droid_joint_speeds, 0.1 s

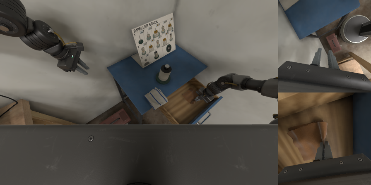R joints 67 60 -111 85 -45 -7 -11, 435 -487 715, 5 5 -100, -81 -58 -7, 4. L joints 117 54 -111 127 -67 9 -110, 459 287 1052, 15 -21 -97, -99 6 -16, 22. Torso joints 764. Base. Head 0 62. Camera 115 0 1441, 47 0 -88, 0 -100 0

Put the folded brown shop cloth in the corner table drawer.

[-0.01, -0.01, 0.00, -0.01, 0.01, 0.00, 0.00, 0.64, 0.00, 0.00, 0.00, -0.01, 0.00, 0.00, -0.01, 0.80, 0.000, 0.000, 0.000, 0.00, 0.00, 0.00]
